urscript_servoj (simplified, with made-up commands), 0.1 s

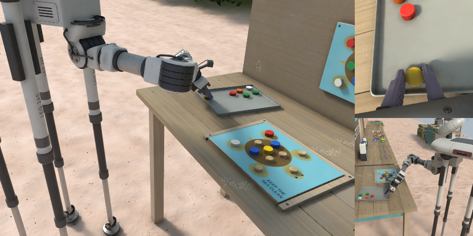R joints 18 90 -103 130 -135 67 77, 582 358 22, 41 44 -80, 73 -69 0, 29. Torso joints 643. Base. Camera 866 -817 570, -30 82 -49, 93 35 3
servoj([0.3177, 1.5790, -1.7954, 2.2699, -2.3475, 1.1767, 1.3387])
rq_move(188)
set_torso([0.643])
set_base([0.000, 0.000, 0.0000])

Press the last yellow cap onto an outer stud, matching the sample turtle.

servoj([0.3369, 1.6121, -1.7492, 2.2857, -2.2898, 1.1843, 1.3232])
rq_move(254)
